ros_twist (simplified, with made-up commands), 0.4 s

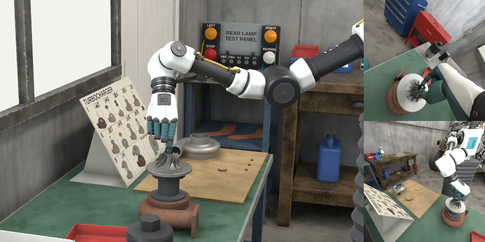R 594 -298 205, 0 0 -100, 37 93 0, 4, tips 15 33 124, 16 60 125, 7 44 69, -10 40 62, -21 39 56. Base. Camera 1161 1075 655, -39 -89 -25, -92 40 2

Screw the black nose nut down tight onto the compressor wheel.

twist: {linear: {x: -0.001, y: 0.001, z: 0.000}, angular: {x: -0.01, y: 0.00, z: -1.72}}
gripper: {position: 0.000}
thumb: {thumb_x: 0.000, thumb_y: 0.000, thumb_z: 0.000}
index: {index_x: 0.000, index_y: 0.000, index_z: 0.000}
middle: {middle_x: 0.000, middle_y: 0.000, middle_z: -0.007}
ring: {ring_x: 0.000, ring_y: 0.001, ring_z: -0.007}
little: {little_x: -0.002, little_y: 0.001, little_z: -0.006}
cmd_vel: {linear: {x: 0.000, y: 0.000}, angular: {z: 0.000}}
